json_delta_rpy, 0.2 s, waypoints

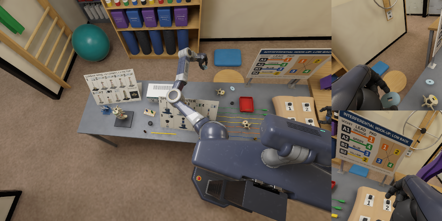R 424 -332 344, 16 26 -95, 99 0 17, 30, tips 15 16 125, 15 78 126, 7 43 74, -10 40 66, -22 39 59. L 641 369 297, -10 -36 -93, -97 26 0, 17, tips 16 -22 124, 15 -65 125, 7 -43 67, -10 -41 60, -21 -41 54. Base. Camera -139 249 1305, 33 25 -91, 33 -93 -14

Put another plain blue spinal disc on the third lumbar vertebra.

{"right": {"position": {"x": -1.0, "y": -0.1, "z": 0.4}, "rotation": {"roll": -0.1, "pitch": -0.1, "yaw": -0.1}, "grip": 0.32, "thumb": {"thumb_x": -0.1, "thumb_y": 0.1, "thumb_z": 0.0}, "middle": {"middle_x": 0.0, "middle_y": 0.0, "middle_z": 0.1}, "ring": {"ring_x": 0.0, "ring_y": 0.1, "ring_z": -0.4}, "little": {"little_x": 0.1, "little_y": 0.0, "little_z": 0.1}}, "left": {"position": {"x": -0.9, "y": 0.0, "z": 0.7}, "rotation": {"roll": 0.1, "pitch": -0.1, "yaw": 0.0}, "grip": 0.02, "thumb": {"thumb_x": -0.1, "thumb_y": -5.5, "thumb_z": -0.9}, "index": {"index_x": 0.4, "index_y": 4.9, "index_z": -1.1}, "middle": {"middle_x": -0.1, "middle_y": -0.7, "middle_z": -0.5}, "ring": {"ring_x": -0.1, "ring_y": -0.1, "ring_z": -0.4}, "little": {"little_x": 0.4, "little_y": 0.0, "little_z": -0.5}}, "base": {"forward": -11.6, "left": 53.3, "turn_left": 6.2}}
